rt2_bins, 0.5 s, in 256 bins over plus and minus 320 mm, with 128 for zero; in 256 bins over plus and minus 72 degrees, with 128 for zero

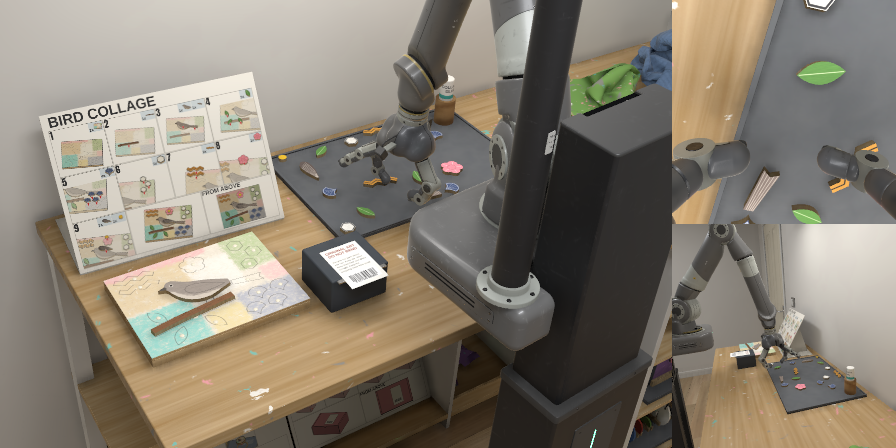R 456 -78 60, 10 3 -99, 97 21 10, 49, tips 0 -37 159, 30 125 157, 0 35 161, -30 125 157. Base. Camera -720 960 1136, 64 -48 -60, -58 -81 3

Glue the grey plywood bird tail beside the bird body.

0 128 98 125 128 128 87 172 128 128 128 128 128 128 128 128 128 128 128 128 128 128 128
